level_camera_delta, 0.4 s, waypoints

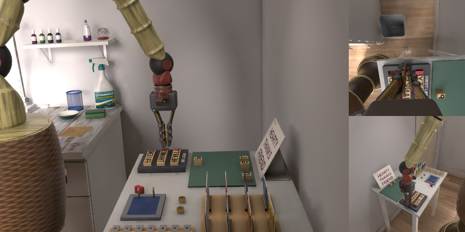R -58 496 1471, 0 100 -1, 100 0 -9, 4. Base. Camera 550, -2 27 96, 100 6 0

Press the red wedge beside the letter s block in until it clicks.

R499512499500500500496 B500500500
